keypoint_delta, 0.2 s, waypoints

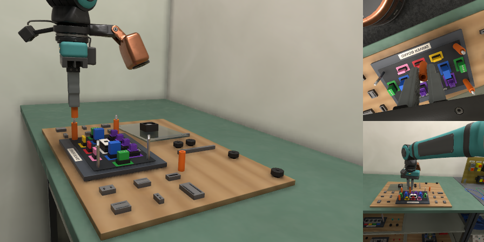R -224 118 633, -1 100 1, -40 -1 92, 13. Camera 256, 1 23 97, 100 -5 0

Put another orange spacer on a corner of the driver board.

R542503447500500502503501494
